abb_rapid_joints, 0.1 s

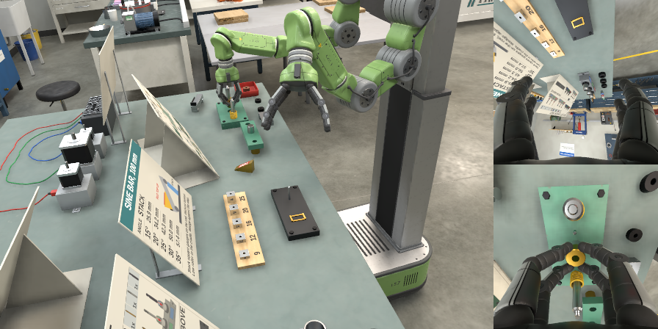R joints 8 0 73 32 131 133 -50, 554 -261 72, -1 0 -100, -99 11 1, 6, tips 19 -11 146, 18 11 146, -18 10 146, -18 -11 147. L joints 14 10 50 88 86 151 54, 535 435 285, 30 57 -77, -88 47 0, 126, tips 18 74 147, 18 -74 147, -18 -74 147, -18 74 147. Torso joints 757. Base. Camera 851 1256 737, -18 -82 -54, -96 27 -8
T_ROB_R: MoveAbsJ [7.6,0.5,72.6,32.1,130.7,133.2,-50.4], vmax, fine, tool0;
T_ROB_R: g_MoveTo 6.3;
T_ROB_R: Set_thumb [18.6,-11.1,146.2];
T_ROB_R: Set_index [18.4,11.1,145.7];
T_ROB_R: Set_middle [-18.4,10.5,146.4];
T_ROB_R: Set_ring [-18.4,-10.6,146.5];
T_ROB_L: MoveAbsJ [14.3,9.6,49.8,87.7,86.3,150.8,53.8], vmax, fine, tool0;
T_ROB_L: g_MoveTo 126.1;
T_ROB_L: Set_thumb [18.4,74.0,146.6];
T_ROB_L: Set_index [18.4,-74.1,146.5];
T_ROB_L: Set_middle [-18.4,-74.1,146.5];
T_ROB_L: Set_ring [-18.4,74.1,146.5];
Set_torso [756.8];
Set_base [0.0,0.0,0.0];

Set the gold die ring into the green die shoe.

T_ROB_R: MoveAbsJ [7.4,-0.1,71.0,33.4,131.8,131.3,-49.0], vmax, fine, tool0;
T_ROB_R: g_MoveTo 0.0;
T_ROB_R: Set_thumb [17.6,-5.2,143.9];
T_ROB_R: Set_index [20.4,3.1,142.6];
T_ROB_R: Set_middle [-16.4,1.5,142.4];
T_ROB_R: Set_ring [-16.4,-0.8,142.6];
T_ROB_L: MoveAbsJ [14.3,9.5,49.9,87.8,86.3,150.9,53.7], vmax, fine, tool0;
